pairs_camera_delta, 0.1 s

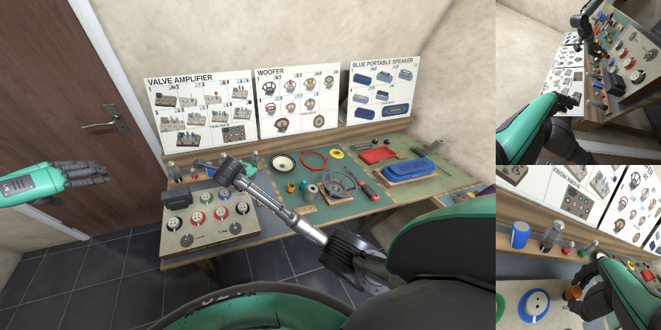R -28 71 625, 0 68 74, 33 -70 64, 21, tips 16 28 124, 24 64 126, 6 64 125, -11 43 56, -22 42 51. L -429 64 432, -7 19 98, -83 53 -16, 96, tips 15 12 123, 21 -106 124, 4 -106 125, -13 -107 122, -28 -104 102. Base. Head -14 46. Camera 604, 1 -68 -73

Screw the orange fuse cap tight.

R: position x=+1 y=+0 z=+0 rotation rx=-0.3 ry=-18.0 rz=-19.5 grip=+4 thumb thumb_x=-1 thumb_y=-2 thumb_z=+0 index index_x=+0 index_y=+1 index_z=+0 middle middle_x=+0 middle_y=+3 middle_z=+0 ring ring_x=+0 ring_y=+0 ring_z=+0 little little_x=+0 little_y=+0 little_z=+0 | L: position x=+1 y=+0 z=+0 rotation rx=+0.0 ry=+0.0 rz=+0.0 | base forward=+0 left=+0 turn_left=+0.0 | head pan=-0.1 tilt=-0.1
